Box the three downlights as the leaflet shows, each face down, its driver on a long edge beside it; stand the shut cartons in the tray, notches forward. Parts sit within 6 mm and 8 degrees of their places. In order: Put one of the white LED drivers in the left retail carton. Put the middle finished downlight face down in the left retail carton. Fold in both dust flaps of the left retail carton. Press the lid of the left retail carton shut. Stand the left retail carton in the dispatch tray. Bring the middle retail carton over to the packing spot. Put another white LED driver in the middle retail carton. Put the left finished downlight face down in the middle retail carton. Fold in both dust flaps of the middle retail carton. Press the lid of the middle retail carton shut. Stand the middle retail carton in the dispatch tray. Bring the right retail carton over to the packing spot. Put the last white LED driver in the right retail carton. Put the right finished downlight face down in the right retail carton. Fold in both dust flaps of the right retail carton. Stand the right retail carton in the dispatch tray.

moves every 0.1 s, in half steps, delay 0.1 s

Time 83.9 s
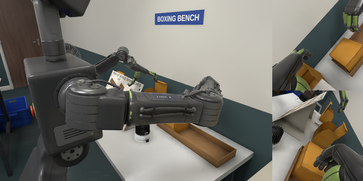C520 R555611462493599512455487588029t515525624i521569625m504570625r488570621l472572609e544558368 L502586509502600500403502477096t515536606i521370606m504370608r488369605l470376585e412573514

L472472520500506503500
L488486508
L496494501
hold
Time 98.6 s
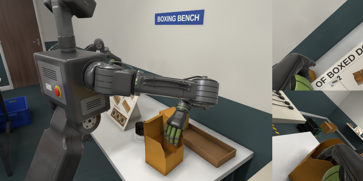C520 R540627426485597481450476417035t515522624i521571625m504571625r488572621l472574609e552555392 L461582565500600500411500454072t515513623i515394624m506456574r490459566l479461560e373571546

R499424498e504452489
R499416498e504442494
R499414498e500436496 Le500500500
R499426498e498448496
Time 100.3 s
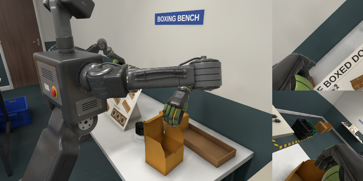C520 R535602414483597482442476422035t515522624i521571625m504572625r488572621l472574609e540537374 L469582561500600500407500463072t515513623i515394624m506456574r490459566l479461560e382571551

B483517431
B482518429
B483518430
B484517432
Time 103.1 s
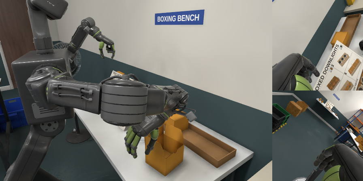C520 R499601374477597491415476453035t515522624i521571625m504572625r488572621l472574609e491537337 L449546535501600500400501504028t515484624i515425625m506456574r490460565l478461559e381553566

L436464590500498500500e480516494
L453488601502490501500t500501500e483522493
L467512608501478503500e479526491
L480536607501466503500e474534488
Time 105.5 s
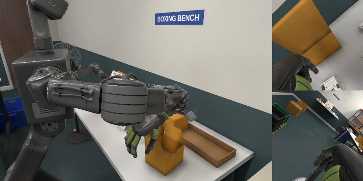C520 R499601375477597491415476453035t515522624i521571625m504572625r488572621l472574609e491537337 L434633620500600500413500451036t515488624i515419625m506456574r490460566l478461559e370591549

L498498499500498500500
hold
hold
L498508499
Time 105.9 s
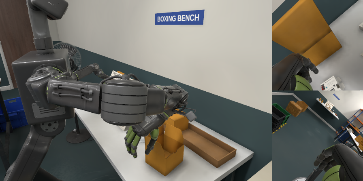C520 R499601374477597491415476453035t515522624i521571625m504572625r488572621l472574609e491537337 L434633620500600500413500450036t515488624i515419625m506456574r490460566l478461559e370591549

L498520499
L499538497
L499550497502500501500
L499548497
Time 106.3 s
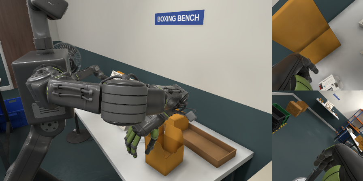C520 R499601374477597491415476453035t515522624i521571625m504572625r488572621l472574609e491537337 L434640620499600500413499450036t515488624i515419625m506456574r490460566l478461559e372594547

L499538497
L498524499
L498512499
hold
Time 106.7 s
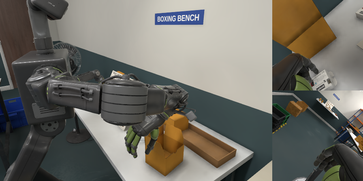C520 R499601375477597491415476453035t515522624i521571625m504572625r488572621l472574609e491537337 L434647620499600500413499450036t515488624i515419625m506456574r490460566l478461559e373595546

L499498497
hold
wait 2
Lt500495500i500505500
hold
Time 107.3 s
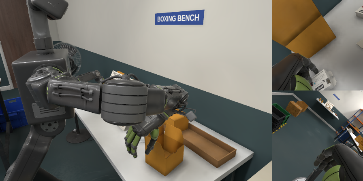C520 R499601375477597491415476453035t515522624i521571625m504572625r488572621l472574609e491537337 L434648620499600501413500450034t515487624i515420625m506456574r490460566l478461559e374596546

Lt500495500i500505500
Lt500496500i500505500
Lt499496500i500505500
Li500505500
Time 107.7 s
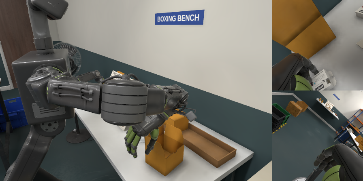C520 R499601375477597491415476453035t515522624i521571625m504572625r488572621l472574609e491537337 L434648620499600501413500450025t515481624i515426625m506456574r490460566l478461559e374596546

Lt500496500i500505500
Lt501500500i500501500
Lt501494499i501507498m500500499r500500499
Lt501486497i502515496m500500497r500500497l501500497
Lt501480496i502520495
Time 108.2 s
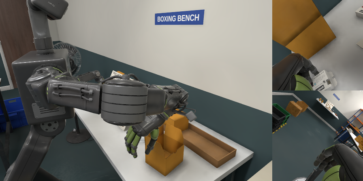C520 R499601375477597491415476453035t515522624i521571625m504572625r488572621l472574609e491537337 L434648620499600501413500450022t515480624i515429625m506456574r490460565l479461559e374596546

L498492499m500500497r500500497
L497484498t501480495m500500497r500500497l501500498
L496468492i503519495m500500497l501500498
L492454483500504500500m500500497r500500497l500500498
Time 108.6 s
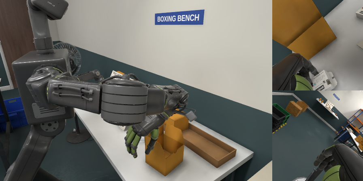C520 R499601375477597491415476453035t515522624i521571625m504572625r488572621l472574609e491537337 L434645619499600500413500450021t515479624i514430625m507456569r490460561l479461555e372595546

L483442465500510500500m500500497l500500498
L472436441500518500500m500500497r500499497l500500498
L461436421500532500500
L454440410500542500500m500500497r500499498l500499498
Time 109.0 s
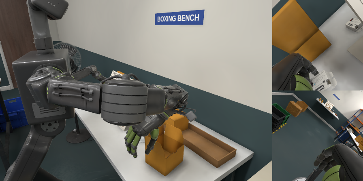C520 R499601375477597491415476453035t515522624i521571625m504572625r488572621l472574609e491537336 L430634610499600501409500459021t515479624i515430625m507456566r490459559l479460553e365594544

L451446403500554500500
L451454403497562501500
L457464412497568501500m500499499r500499499l500499499
L462474415497572501500
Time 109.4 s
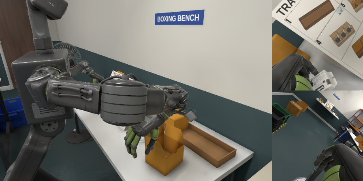C520 R499601374477597491415476453035t515522624i521571625m504572625r488572621l472574609e491537337 L418622588499600502400499506021t515479624i515430625m507456563r490459557l478459552e351592536

L469484420497574501500e478480497
L474494423497574501500r499499499e483480501
L485504421497572501500
L494514415497572501500
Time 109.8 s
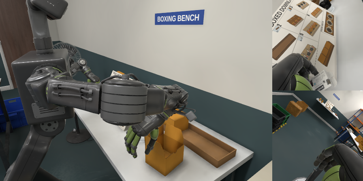C520 R499601374477597491415476453035t515522624i521571625m504572625r488572621l472574609e491537337 L413621571499600501418499557021t515479624i515430625m507455563r490458556l478459551e347589535

L505522405500562500500
L517528398500550500500
L529532394497532501500
L539534394497516501500
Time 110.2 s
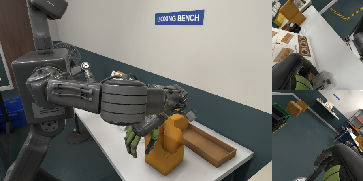C520 R499601374477597491415476453035t515522624i521571625m504572625r488572621l472574609e491537337 L415626552499600502443498582021t515479624i515430625m507455563r489457556l478459551e346589533

L546532394
L553528394
L558522397
L561520397
